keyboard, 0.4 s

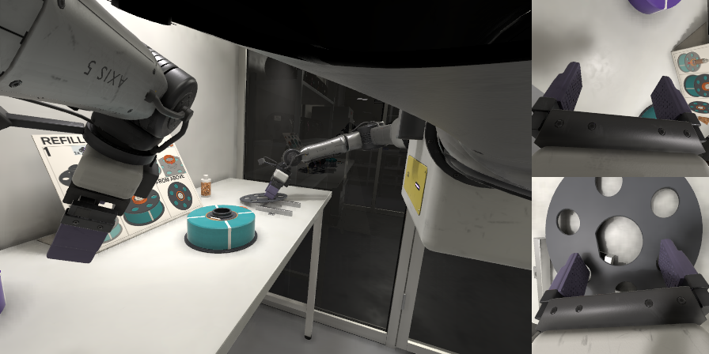R 28 268 1013, -48 87 -6, 3 8 100, 94. L -211 114 283, -53 84 11, -37 -34 86, 94. Base. Camera 304, 1 19 98, 100 -4 0

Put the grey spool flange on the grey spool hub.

R> f1 x15
